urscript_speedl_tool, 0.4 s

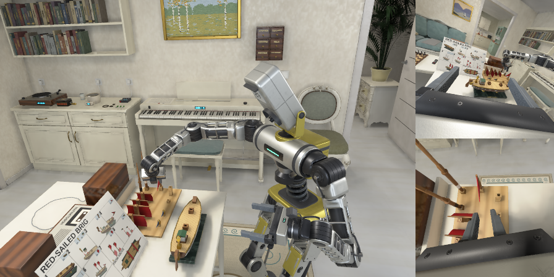R -295 806 1257, -2 81 58, 100 -3 7, 26. L 110 623 728, -91 7 41, 40 -13 91, 110. Base. Camera 1725, -2 42 91, 100 4 0

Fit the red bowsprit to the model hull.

speedl(in_tool([0.116, -0.031, 0.170, -0.26, 0.04, 0.43]), a=5) # right
rq_move(195) # right
speedl(in_tool([0.000, 0.000, 0.000, 0.00, 0.00, 0.00]), a=5) # left
rq_move(0) # left
set_base([0.000, 0.000, 0.000])
